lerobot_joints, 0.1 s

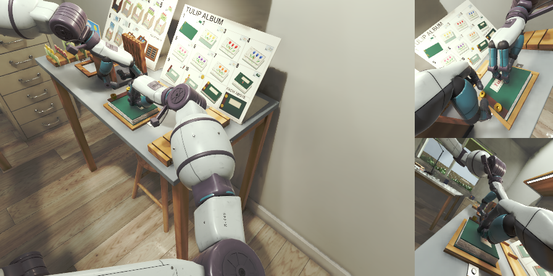R joints 97 23 -71 96 114 -41 -51, 653 240 44, -8 58 -81, -11 81 58, 0, tips 23 62 150, 35 69 156, 9 67 156. L joints 145 80 -114 125 72 -50 30, 649 334 60, 0 -1 -100, -93 36 -1, 16, tips 24 -33 134, 26 -83 136, 9 -54 93. Torso joints 297. Base. Camera 369 -446 578, 48 54 -69, 78 -62 6
{"right_j1.pos": 97.1, "right_j2.pos": 22.8, "right_j3.pos": -70.5, "right_j4.pos": 96.1, "right_j5.pos": 113.6, "right_j6.pos": -41.0, "right_j7.pos": -51.2, "right_grip.pos": 0, "right_thumb_x.pos": 22.6, "right_thumb_y.pos": 62.4, "right_thumb_z.pos": 149.9, "right_index_x.pos": 35.5, "right_index_y.pos": 68.5, "right_index_z.pos": 155.7, "right_middle_x.pos": 9.3, "right_middle_y.pos": 67.2, "right_middle_z.pos": 155.7, "left_j1.pos": 144.8, "left_j2.pos": 80.1, "left_j3.pos": -114.3, "left_j4.pos": 124.9, "left_j5.pos": 72.1, "left_j6.pos": -50.3, "left_j7.pos": 30.5, "left_grip.pos": 13, "left_thumb_x.pos": 24.3, "left_thumb_y.pos": -32.8, "left_thumb_z.pos": 133.6, "left_index_x.pos": 25.6, "left_index_y.pos": -83.0, "left_index_z.pos": 135.5, "left_middle_x.pos": 8.6, "left_middle_y.pos": -54.5, "left_middle_z.pos": 92.7, "t1.pos": 296.9, "forward.pos": 0.0, "left.pos": 0.0, "turn_left.pos": 0.0}

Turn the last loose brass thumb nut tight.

{"right_j1.pos": 96.9, "right_j2.pos": 22.7, "right_j3.pos": -70.9, "right_j4.pos": 95.7, "right_j5.pos": 113.3, "right_j6.pos": -41.0, "right_j7.pos": -51.4, "right_grip.pos": 0, "right_thumb_x.pos": 21.4, "right_thumb_y.pos": 57.6, "right_thumb_z.pos": 151.7, "right_index_x.pos": 33.1, "right_index_y.pos": 61.1, "right_index_z.pos": 153.1, "right_middle_x.pos": 8.7, "right_middle_y.pos": 61.5, "right_middle_z.pos": 153.3, "left_j1.pos": 143.9, "left_j2.pos": 80.0, "left_j3.pos": -113.4, "left_j4.pos": 127.8, "left_j5.pos": 64.1, "left_j6.pos": -55.0, "left_j7.pos": 45.1, "left_grip.pos": 13, "left_thumb_x.pos": 24.1, "left_thumb_y.pos": -33.3, "left_thumb_z.pos": 133.8, "left_index_x.pos": 26.2, "left_index_y.pos": -82.4, "left_index_z.pos": 135.6, "left_middle_x.pos": 8.6, "left_middle_y.pos": -54.5, "left_middle_z.pos": 92.8, "t1.pos": 296.7, "forward.pos": 0.0, "left.pos": 0.0, "turn_left.pos": 0.0}
